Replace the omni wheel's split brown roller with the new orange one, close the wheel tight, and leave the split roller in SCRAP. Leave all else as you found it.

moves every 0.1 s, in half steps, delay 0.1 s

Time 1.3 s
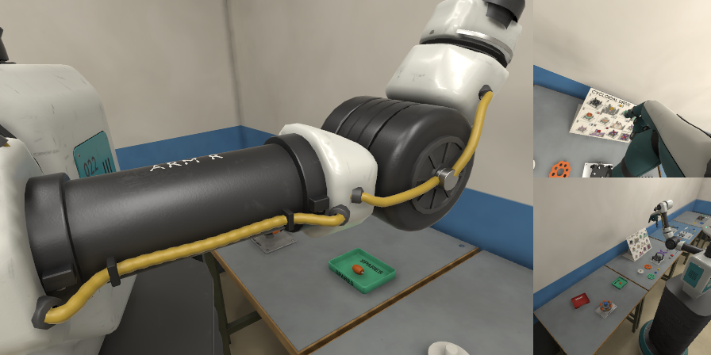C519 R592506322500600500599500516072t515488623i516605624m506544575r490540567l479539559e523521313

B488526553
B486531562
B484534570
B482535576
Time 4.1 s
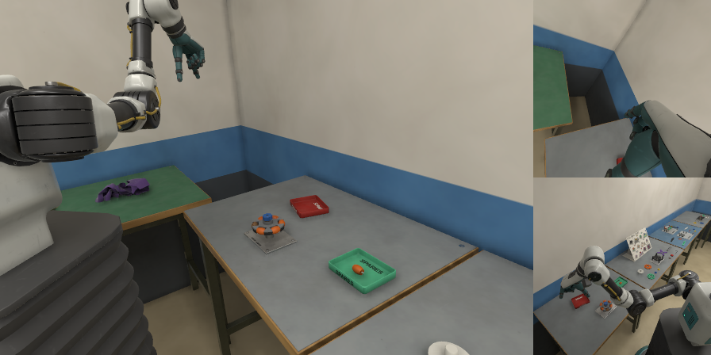C519 R436506518500600500527500596072t515488623i516605624m506544575r490540566l479539559e418521451

B501507513
hold
hold
hold
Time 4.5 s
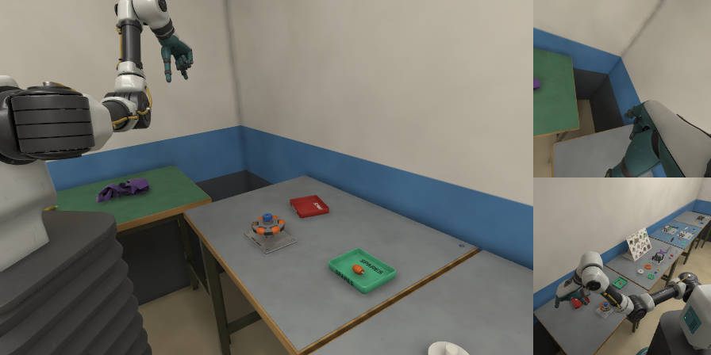C519 R429506521500600500524500597072t515488623i516605624m506544575r490540566l479539559e411522455

hold
hold
hold
hold
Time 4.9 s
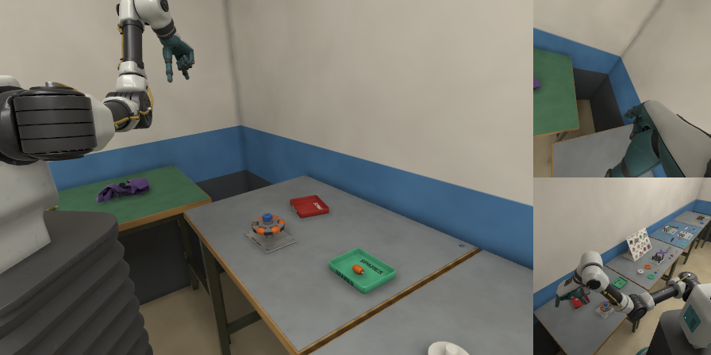C519 R429506521500600500524500597072t515488623i516605624m506544575r490540566l479539559e411521455

hold
hold
hold
hold
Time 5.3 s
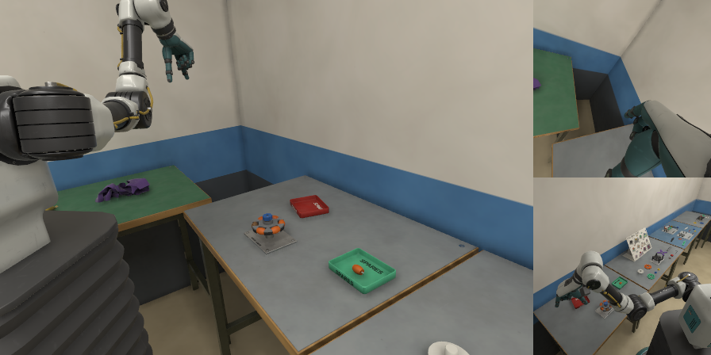C519 R430506521500600500524500597072t515488623i516605624m506544575r490540566l479539559e411521455

R500502500
R507510504501498499500
R519522506
R527534509501496499500
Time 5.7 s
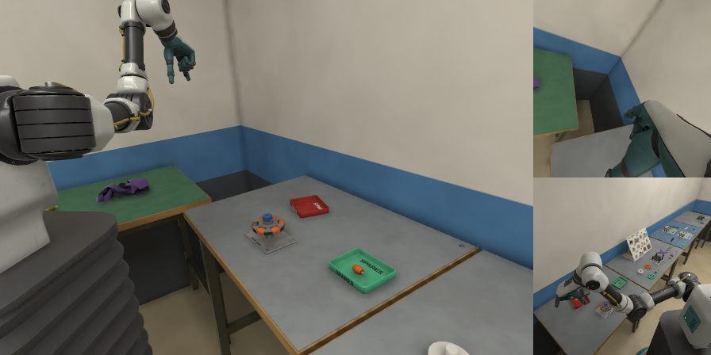C519 R431508522500600501523499597072t515488623i516605624m506544575r490540566l479539559e412522455

R539548511503496497500
R547558514504494496500
R554570512505494494500
R561580511507494493500
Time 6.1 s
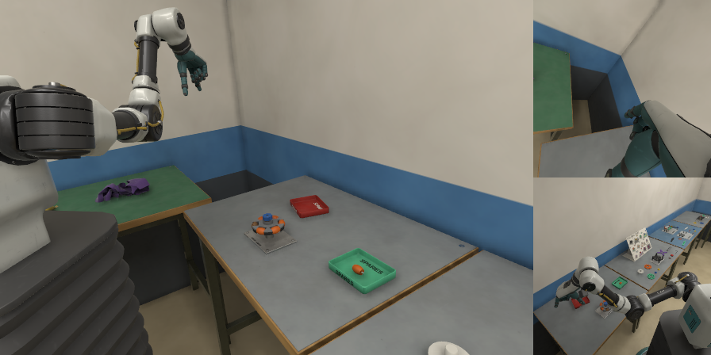C519 R442521525503600503519497598072t515488623i516605624m506544575r490540566l479539559e418533453

R568588506505492491500
R574596500505492488500
R578600493508492486500
R580606484508490483500
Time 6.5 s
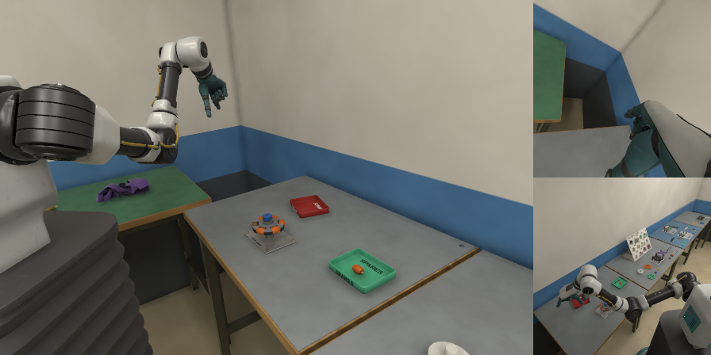C519 R455538526509599507514492599072t515488623i516605624m506544575r490540566l479539559e424545450

R583606476506488481500
R582608467505488477500
R581606460505488474500
R575598452505486474500
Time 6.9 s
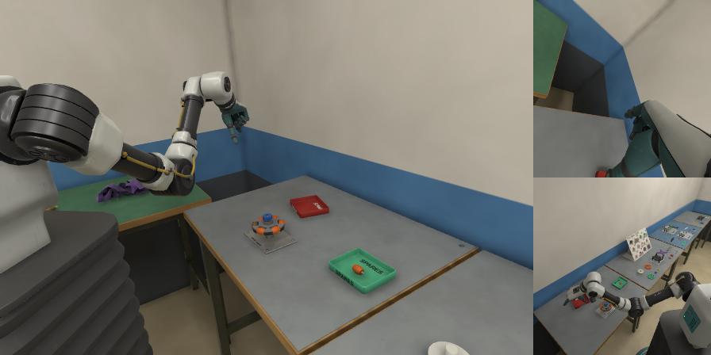C519 R474561521522597512504487599072t515488623i516605624m506544575r490540566l479539559e434563438

R570590445505486474500
R566584441505484472500
R557574438503482470500
R551566436502482469500
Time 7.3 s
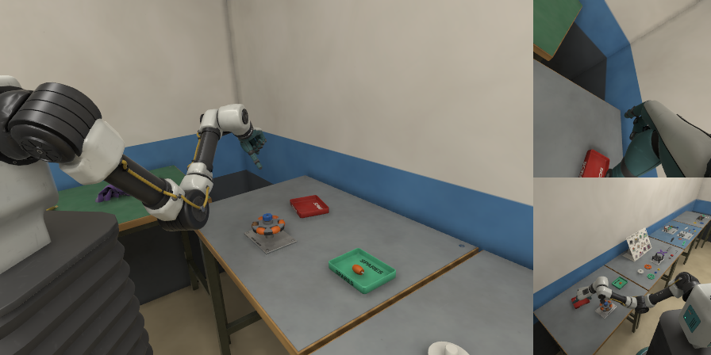C519 R489580510539590518490484598072t515488623i516605624m506544575r490540566l479539559e444578420

R543556436502480469500
R533546438502480472500
R528538441500480473500
R521530445499478475500
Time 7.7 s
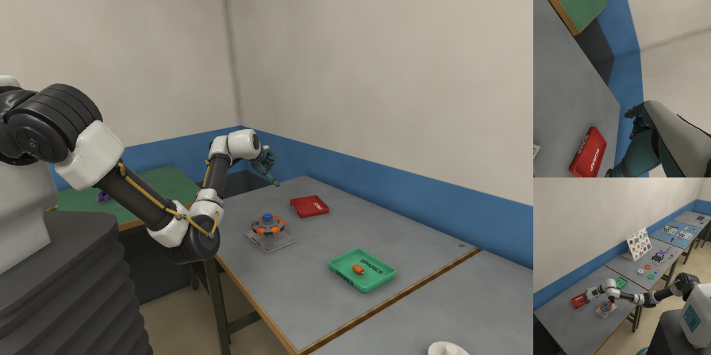C519 R498591498554580526473487596072t515488623i516605624m506544575r490540566l479539559e452586399

R512524451499478477500
R505520456501480479500
R500516462501482482500
R497510468501484484500
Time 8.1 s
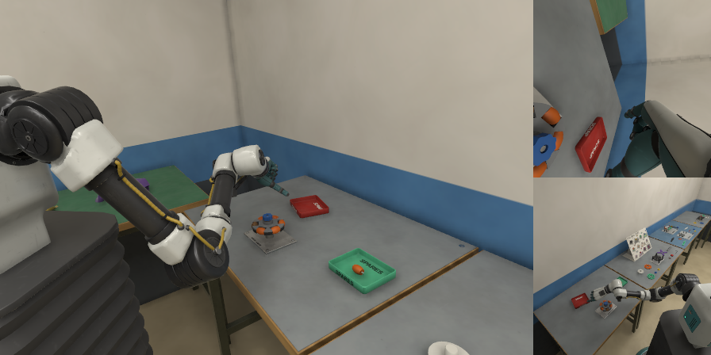C519 R501596488562570534458493590072t515488623i516605624m506544575r490540566l479539559e458587381

R496508472500486489500
R495506479498488490500
R495504485498492493500
R496500493500494494500
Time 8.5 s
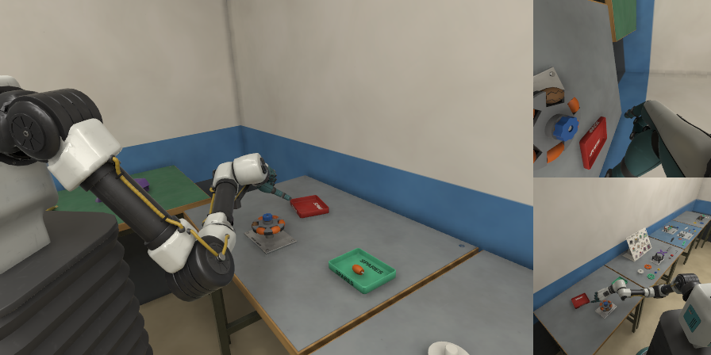C519 R501598483564565540449497586072t515488623i516605624m506544575r490540566l479539559e462586371

R496500496
hold
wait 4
R497494500
hold
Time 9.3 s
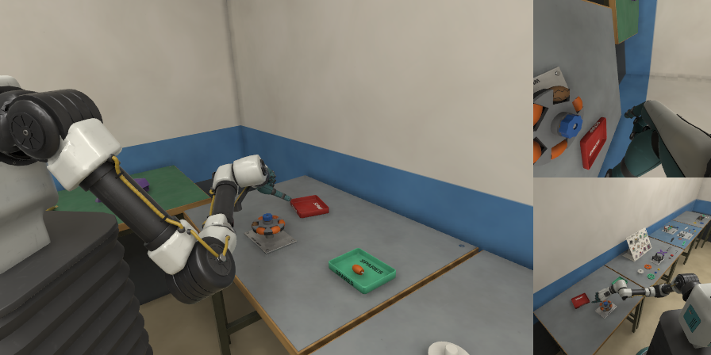C519 R501599482564564541447498585072t515488623i516605624m506544575r490540566l479539559e463585369

R496494502
hold
hold
R496498496499508513500t500505501i500495501
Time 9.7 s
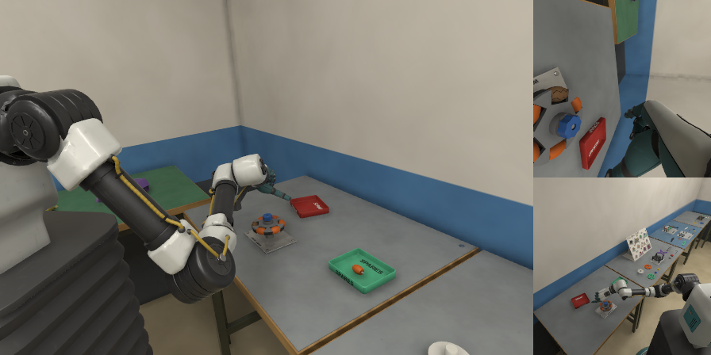C519 R501598482564564541447498585072t515488623i516605624m506544575r490540566l479539559e463585369

R494500492495516528500t500512501i500489501
R491500489492526544500t500513501i500487501
R490500485488534554500t500513500i500487500
R488502483487540559500t500512500i500487500
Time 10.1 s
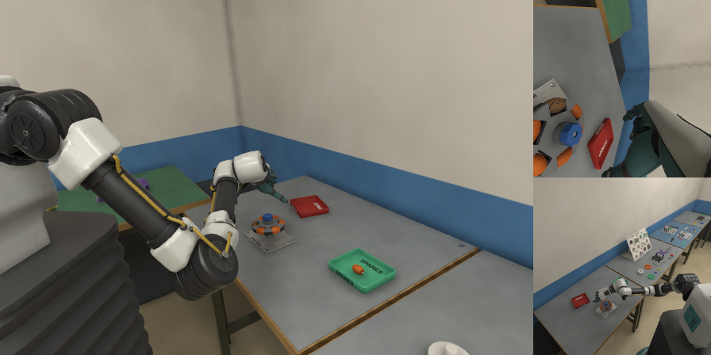C519 R499599481556576533457492590056t515498624i516595625m506544575r490540566l479539559e465584370

R488504483485542560500t500513500i500487500
R488504483484544559500t500513500i500488500
R488506481482544554500t500507500i500493500m500500499
R488510481485542546500t501525495i502475495m500500497r500500497l500501498
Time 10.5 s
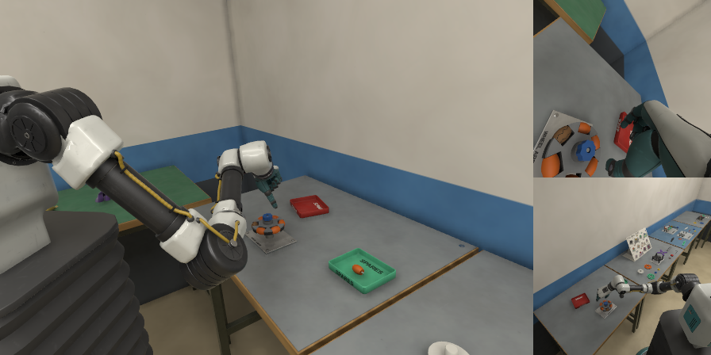C519 R496601476525596512489490599033t515513624i516579625m506544575r490540566l479539559e469581373

R487514479487534537500t500502500i500498500m500499500r500500499l500501500
R485514481492520520500t500503500i500496500m500500501
R488512483496508507500t499491502i498511502r500500501l500500501
R491508492499502501500r500500501
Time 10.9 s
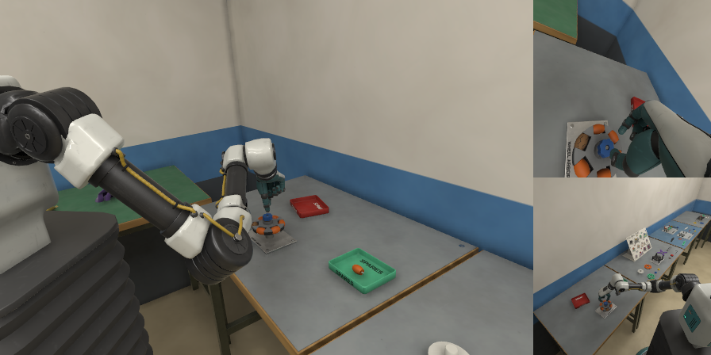C519 R493605471501600500515500599018t515523624i516569625m506543574r490540565l479540559e471579372

hold
R497498500
hold
hold
R497502500
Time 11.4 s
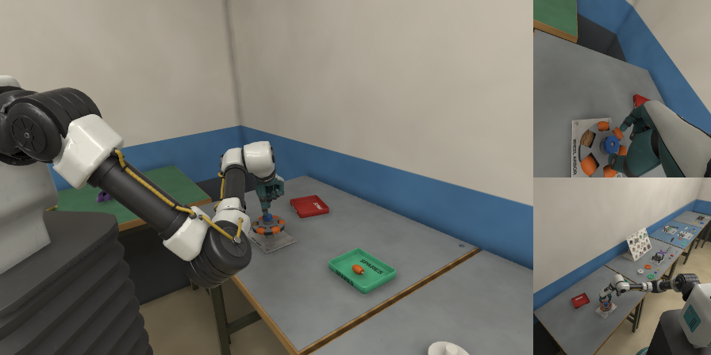C519 R492606471500600500516500599025t515519624i515574625m506544574r490540566l479539559e471579372

R497508500t500502500
R497518500t501509499i501493499m500500499r500500499
R497522500t500502500i500497500m500499500r500500501
R496520499t501510498i501491499m500500499r500500499l500500499
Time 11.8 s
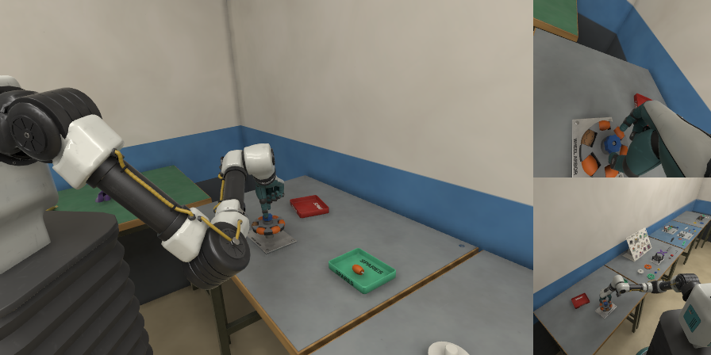C519 R492608471500600500516500599022t515522624i515573625m506544574r490540566l479539559e470580372

R494514497t500499500i500501500m500500501r500500501l500500501
R477506484t500498500i500501500
R462500479i499503501m500500501
R471498508
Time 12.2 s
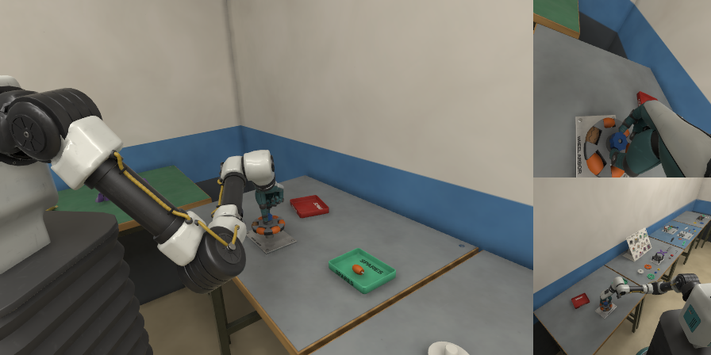C519 R491612469500600500516500599017t515525624i516571625m506543574r490540566l478539560e468582370

R497496544
R540496540i500498500
R567496507
R555496464501500499500
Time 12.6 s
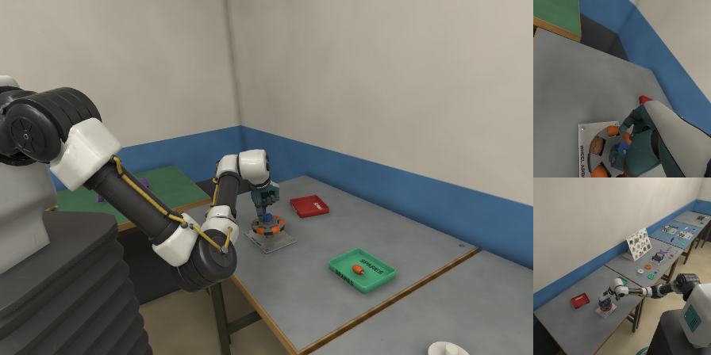C519 R490612474499600500515500599022t518520624i515572626m506543574r490540567l478539560e464584377

R516496441t491509500
R459498459t497505500
R426496494t500501500
R438496540
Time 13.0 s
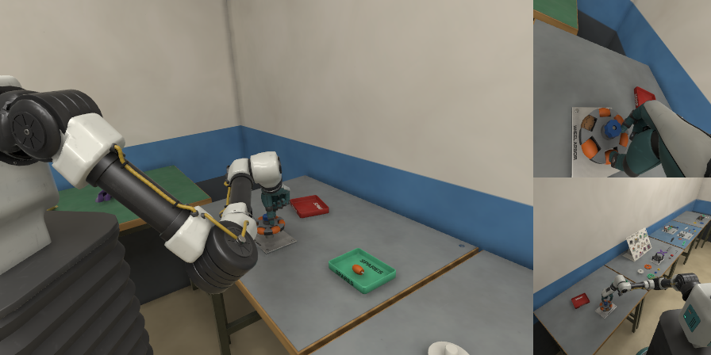C519 R495612465501600500516500599021t514523625i514574626m506543574r490540567l478539560e473577365

R475496559i503487499
R534496543
R568498503i500499500
R558498461
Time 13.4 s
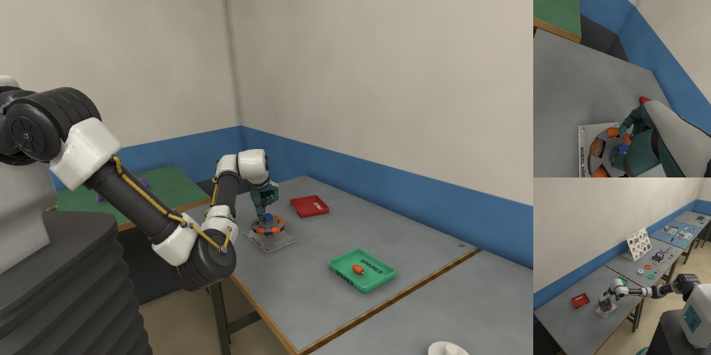C519 R489611474500600500515500599021t518521625i516570625m506543574r490540567l478539560e464584376

R520498440t489508499
R462498459
R426496497t499501500
R436496539
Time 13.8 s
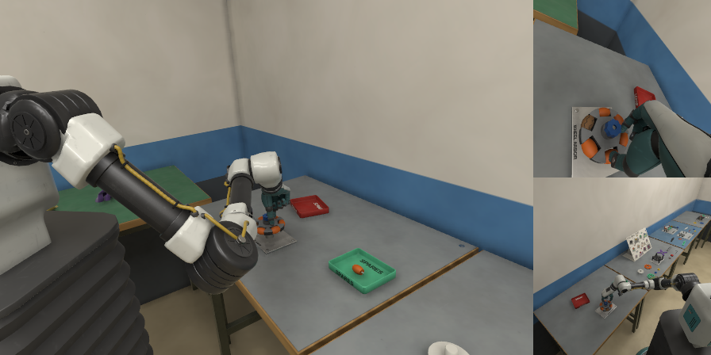C519 R495612465501600500516500599021t514523624i514574626m506543574r490540567l478539560e473577365

R475496559i503487499
R534496543
R570498505i500499500
R558498461
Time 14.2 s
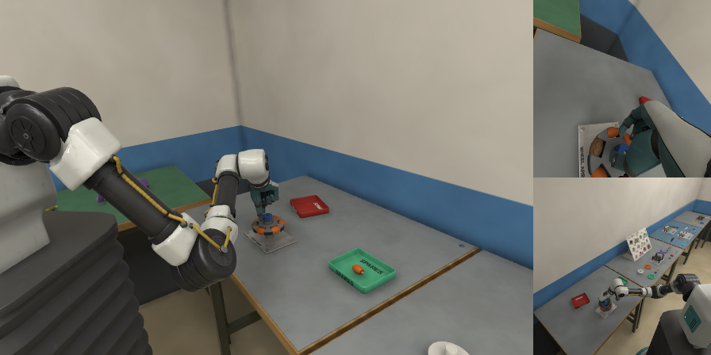C519 R489611474500600500515500599021t517521625i516570625m506543574r490540567l478539560e464584376

R520498440t490508499
R459498459
R426494497t500501500
R438496540
